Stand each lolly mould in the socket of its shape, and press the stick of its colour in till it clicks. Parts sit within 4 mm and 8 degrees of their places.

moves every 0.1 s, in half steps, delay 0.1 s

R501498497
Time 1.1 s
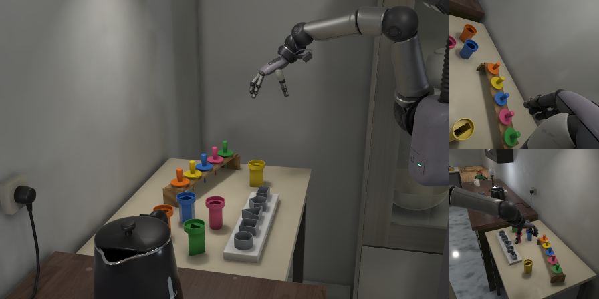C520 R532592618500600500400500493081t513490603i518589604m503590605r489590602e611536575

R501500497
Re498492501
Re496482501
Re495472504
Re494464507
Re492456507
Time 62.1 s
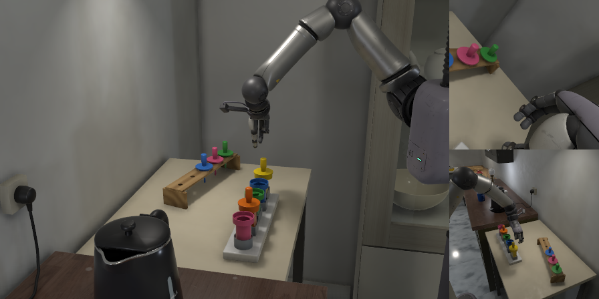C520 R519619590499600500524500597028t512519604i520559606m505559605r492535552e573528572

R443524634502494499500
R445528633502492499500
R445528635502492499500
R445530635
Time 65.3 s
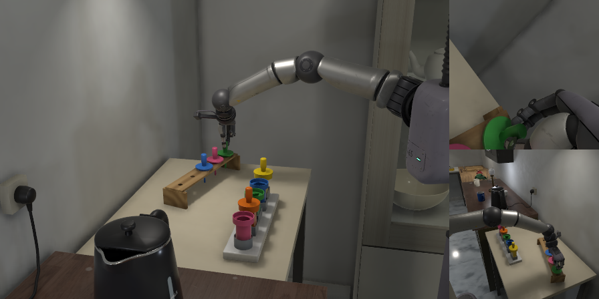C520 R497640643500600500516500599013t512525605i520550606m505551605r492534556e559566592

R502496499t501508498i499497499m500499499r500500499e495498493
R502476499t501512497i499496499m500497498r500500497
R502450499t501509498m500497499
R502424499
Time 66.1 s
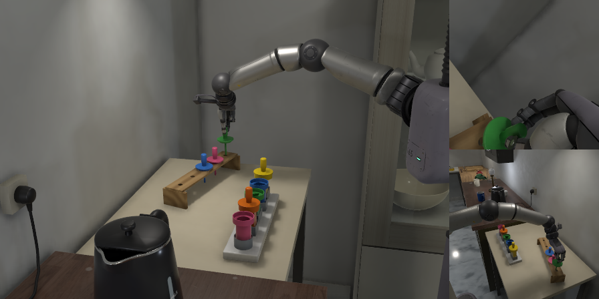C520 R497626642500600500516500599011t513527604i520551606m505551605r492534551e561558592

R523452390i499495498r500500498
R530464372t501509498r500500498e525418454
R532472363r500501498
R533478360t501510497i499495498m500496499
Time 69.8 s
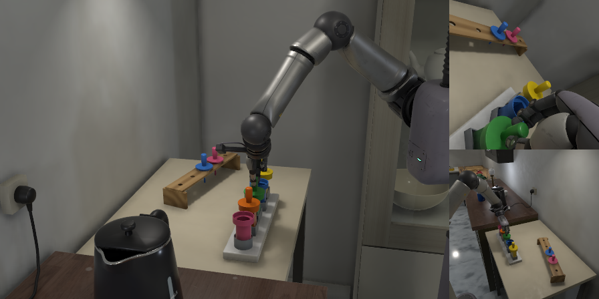C520 R517631545499600503516498599010t512527604i520550605m505550605r492535547e562536545

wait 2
R501502497t501507498i499495499m500497499r500501500
R501496497t500503500i500498500m500499500r500501500
R501494497t500499500i500501500m500501500r500499500
R500488500t500498500i500502500m500502500r500499500
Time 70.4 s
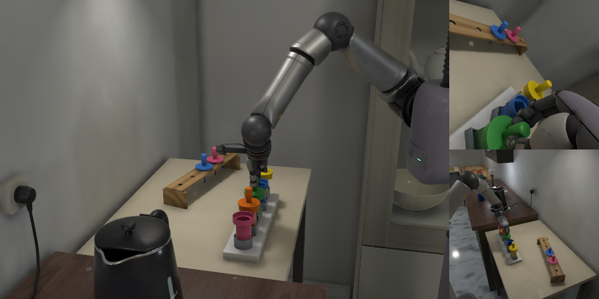C520 R517632545499600502516498599011t512527604i520551605m505551605r492536547e562536545

R500470500500498500500t500497500i500503500m500503500
R498446505500496500500t500496500i500504500m500504500
R491422521500494500500t500494500i500506500m500506500r500499504
R480410542500494500500t500496500i500505500m500505500
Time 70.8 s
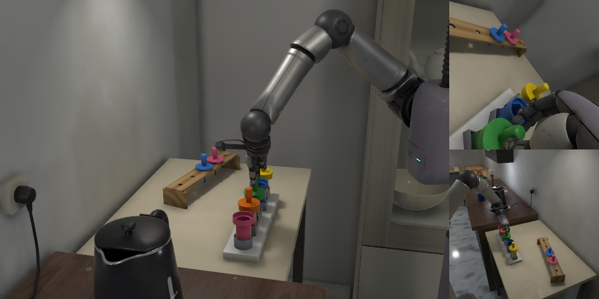C520 R516628545499600502515498599018t512524604i520554605m505554605r492535547e563534546

R464424572500492500500r500499505e522472550
R450450597500492500500i500502500r500500505e507490555
R440482616499492498500m500501501e491510559
R435504624499492498500e479524562
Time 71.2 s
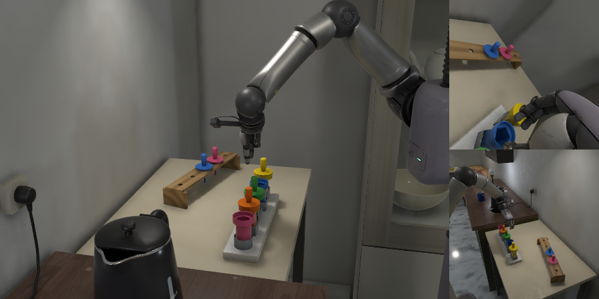C520 R512616555499600502511498599026t512520604i520559605m505559605r492534553e567530553

R434518627500492500500r500500501e474534560
R434524627500490500500e471542558
R436528626501490502500e471550557
R436528626501490502500e471556557
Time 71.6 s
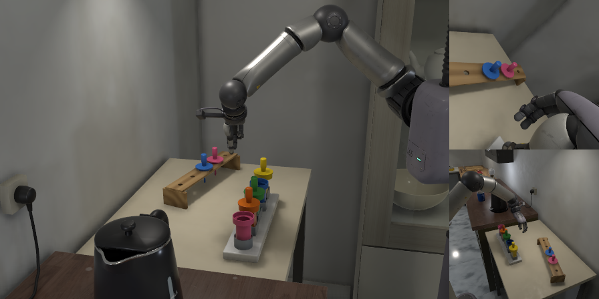C520 R501618574500600501507499600027t512520604i520560605m505560606r492534555e563535563

R436530628500490500500e468564555
R436532626500492500500e466574550
R437534624500492500500
R440538616501492502500
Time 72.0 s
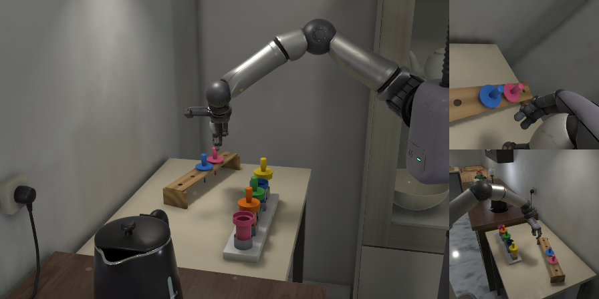C520 R490623594501600500501500600027t512520604i520560605m505560606r492534555e558544571

R452538596501492502500
R466536571
R480524542501496502500
hold
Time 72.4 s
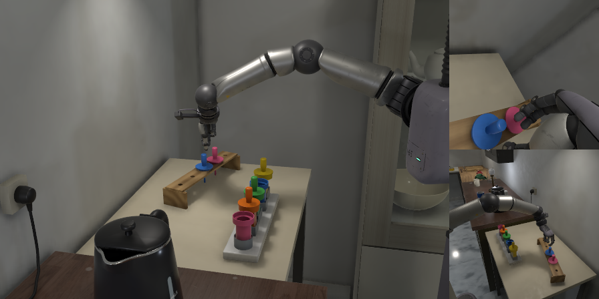C520 R482629611501600500497500600027t512520604i520560605m505560606r492534555e553558577

hold
hold
hold
hold
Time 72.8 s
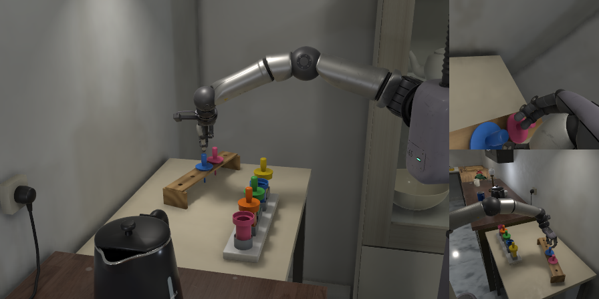C520 R481631613500600500496500600027t512520604i520560605m505560606r492534555e553561578

R502510499
R503522497
R503530497
R501534497t501504500i500495500m500495500
R501534497t501505500i500494500m500494500
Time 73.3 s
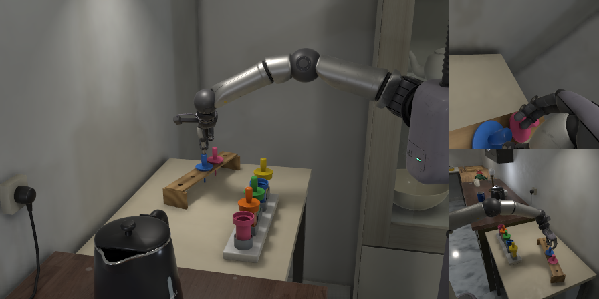C520 R481634613500600500496500600027t512520604i520560605m505560606r492534555e552563578

R501532497t500505500i500494500m500494500
R501522497t500504500i500494500m500494499
Rt500504500i500494500m500494500
Rt500504500i500494500m500494500
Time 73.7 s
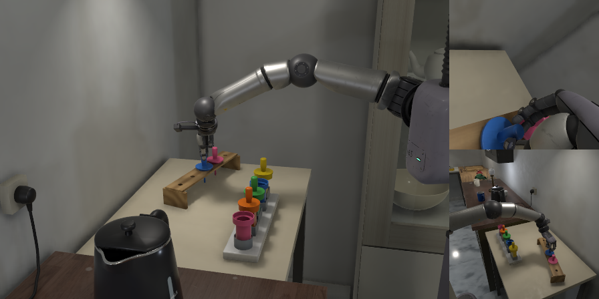C520 R480639613500600500497500600015t513525604i520553606m505552606r492534555e551566577

Rt500502499i499498499m500499499
Rt501507498i499497498m500498498r500500499
R501496497t501512496i499496498m500497497r500500497
R502476499500502500500m500496498
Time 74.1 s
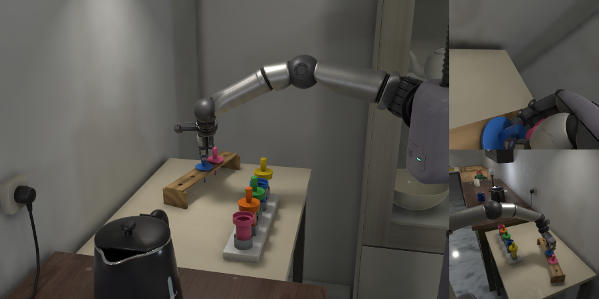C520 R480640613500600500496500600012t513525604i520550605m505550605r492534555e551566577

R502450499500506500500i499494498m500495498
R504424499500510500500r500500498
R507412495500512500500r500500498
R516418481500512500500r500500498
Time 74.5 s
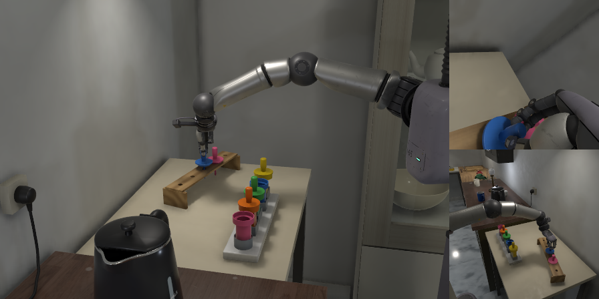C520 R480634613500600500499500600011t513527604i521550605m505550605r492534552e552564577

R530432462500510500500e519432488
R551446437500512500500r500500498
R570454415500514500500
R584460396500516500500
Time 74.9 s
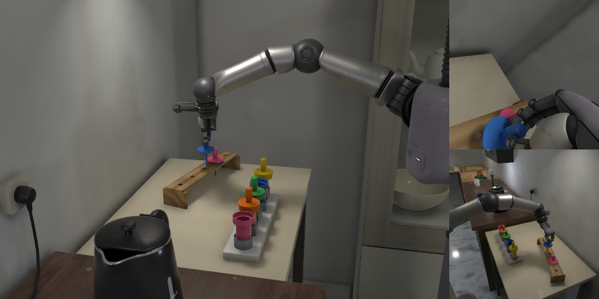C520 R484623609500600500505500600011t513527604i521550605m505550605r492534550e555554576

R593464391500518500500r500501498
R593468386500518500500
R593472386500518500500e543428457
R594474384499518498500e541436452
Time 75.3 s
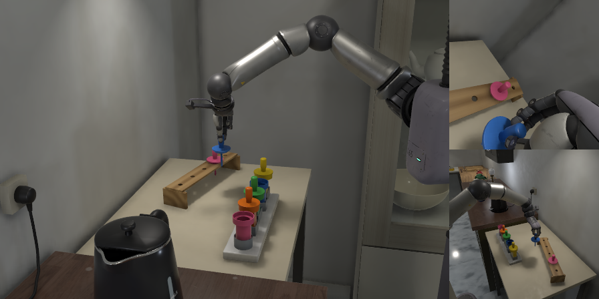C520 R497617593499600500514500599011t513527604i521550605m505550605r492535548e562539572

R594478384499520498500r499501499
R593482386499518498500
R589490392499518498500
R574502409499514498500
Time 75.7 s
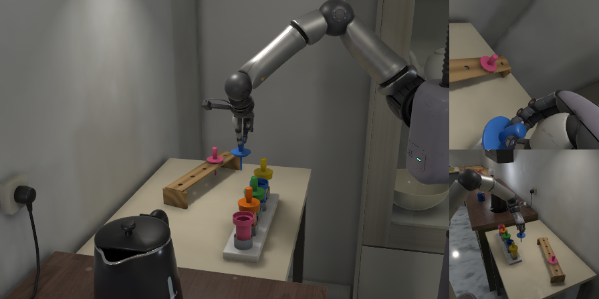C520 R511614575499600500524500597011t513527604i521550605m505550605r491536547e568530564

R555512431499512498500
R535512456
R517508478
R507502491500502500500
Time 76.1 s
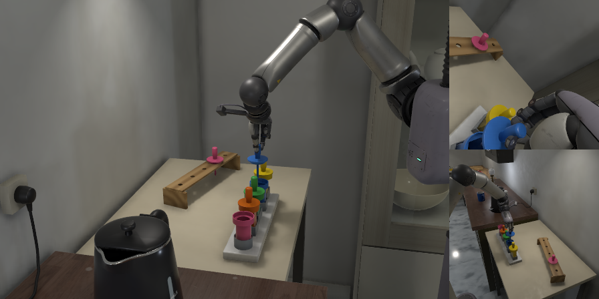C520 R520615563500600500530500595011t513527604i521550605m505550605r491536546e571526560

hold
hold
hold
R501512497501500502500
R501524497503500503500
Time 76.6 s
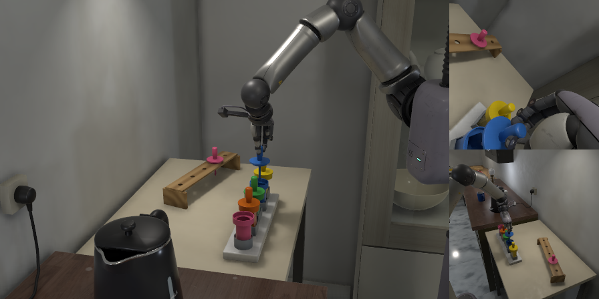C520 R521615562500600500531500595011t513527604i521550605m505550605r491536546e571526559

R501534497
R501536497
R501536497
R501538497501500502500e483514485
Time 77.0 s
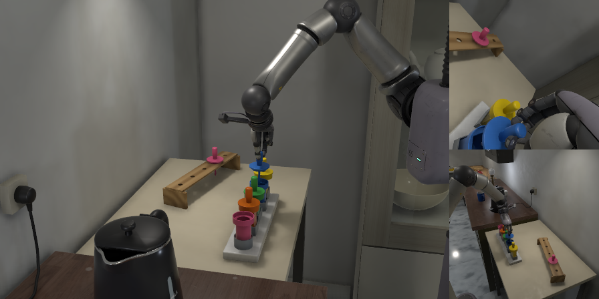C520 R521620562499600501531499595011t513527604i521550605m505550605r491536546e569528558

R501538497
R503538497
R502536499
R502534499
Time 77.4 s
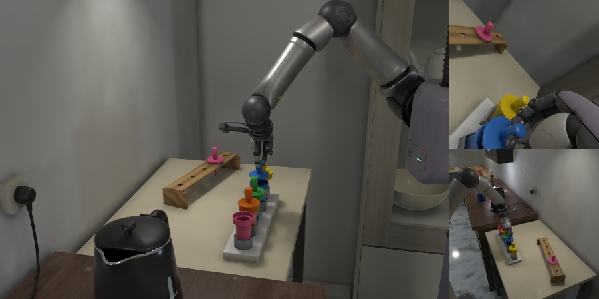C520 R521626562498600501531499595011t513527604i521550605m505550605r491536546e566531556

R502532499
R501530497
R501522497
hold
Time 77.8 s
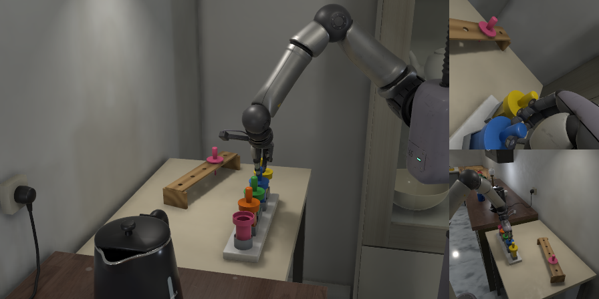C520 R521631562498600502531499595010t513527604i521550605m505550605r491536546e564533555

hold
hold
hold
R501502497t501505499i499497499m500498500
R501498497t501500500i500499500m500499500
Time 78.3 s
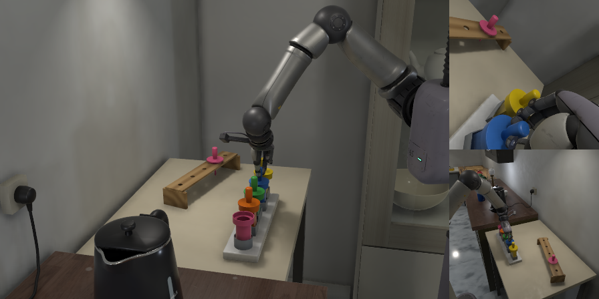C520 R521632562498600502531499595010t512527604i521550605m505549604r491536546e563534555

R502494499t500498500i500501500m500502500
R500488500t500497500i500503500m500503500
R500470500500496500500t500497500i500504500m500504500
R498450505500492500500t500494500i500508500m500508500r500499502
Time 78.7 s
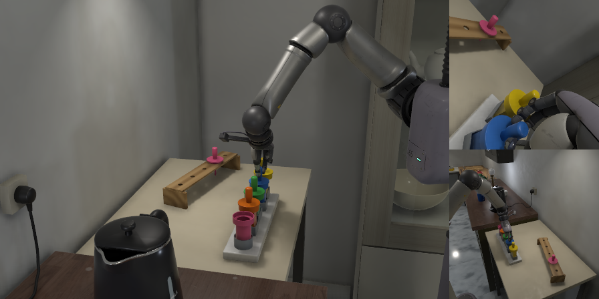C520 R521631562498600502531499595015t512524604i521553605m505552605r491536546e564533555

R490432523500486500500t500496500i499506500r501498505
R480424547499482498500r501498507
R463436577499478498500t501499501m500502501e529480547
R451458601500476500500r500500504e516494552
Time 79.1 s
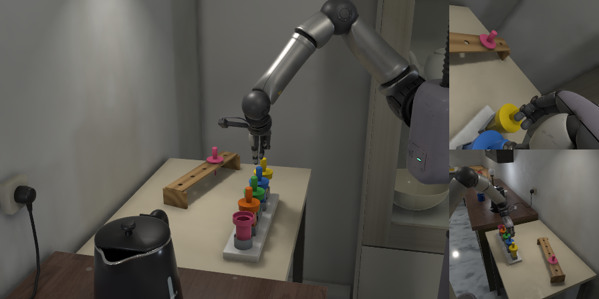C520 R519621566498600501524499597026t512520604i520559605m505559605r492534552e568529559

R445482616502474499500
R442498621502474499500
R441508624502474499500r500500501
R441512624500474500500
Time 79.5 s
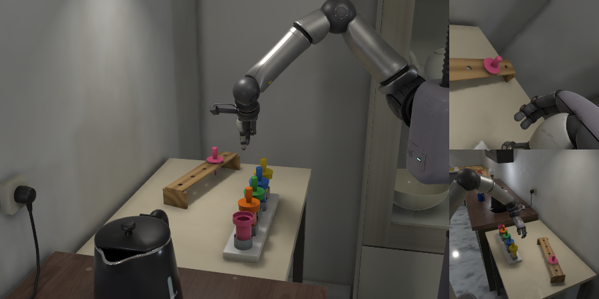C520 R510618584499600501510500599027t513520605i520559605m505559606r492534555e569529568

R442516626500474500500
R442516626500474500500
R443522623500474500500e481554555
R442524621502476499500
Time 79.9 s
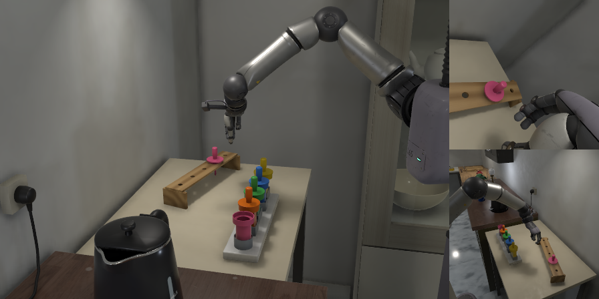C520 R500621604500600500496500600027t513519605i520559605m505559606r492534555e567536578

R445532618502476499500
R449536610502476499500
R461542586501480502500
R472542560501484502500
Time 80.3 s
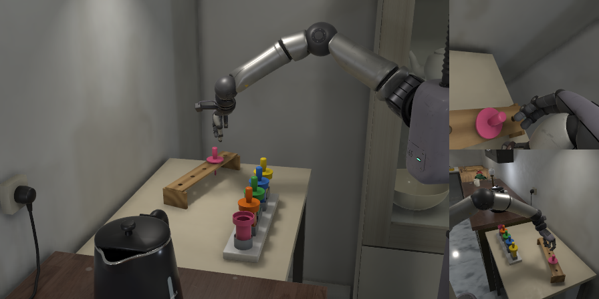C520 R492626622501600500483500599027t513519605i520559605m505559606r492534556e564546586

R485530534
hold
hold
hold
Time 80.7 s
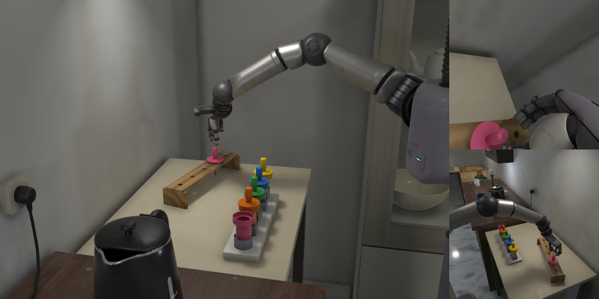C520 R489631628500600500478500597027t513519605i520559605m505559606r492534556e562554590

hold
R501510497
R501522497
R500532496
R500536496t500506500i500496500m500495500
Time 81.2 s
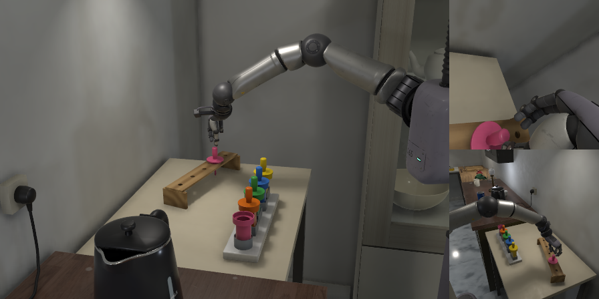C520 R489632628500600500478500597027t513519605i520559605m505559606r492534556e561555590

R501534497t500507500i500495500
R501532497i500495500m500494500
R501522497t500506500i500495500m500494500
Rt500506500i500495500m500494500
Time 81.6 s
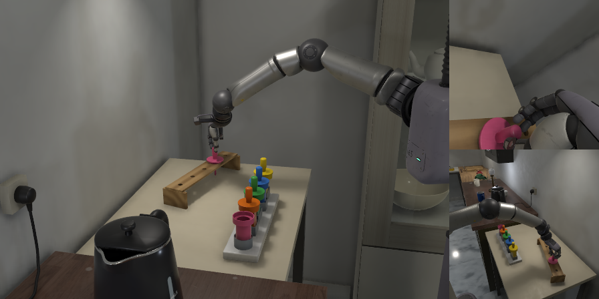C520 R489638628500600500478500597017t513525605i520555605m505554606r492534556e559558589

Ri500494500m500496500
Rt500504499i500498500m500498499
Rt500508497i499497499m500496498r500500499
R502498499t501513495i499496498m500494497r500500497
